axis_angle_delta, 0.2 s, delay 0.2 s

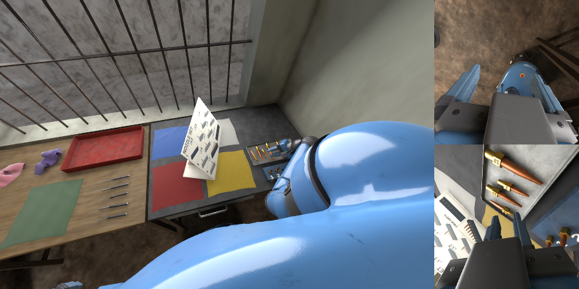R 384 -515 936, 48 33 -81, -77 -28 -57, 25. L 180 550 883, 0 0 -100, 71 -71 0, 94. Base. Head -25 54. Camera 96 -30 1661, 53 -24 -81, -41 -91 0

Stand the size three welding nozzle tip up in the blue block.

right position: 1.2 -0.3 -0.9; rotation: -0.61 0.07 0.79 16.9
left position: 0.0 0.0 0.0
base: 0.0 0.0 0.0
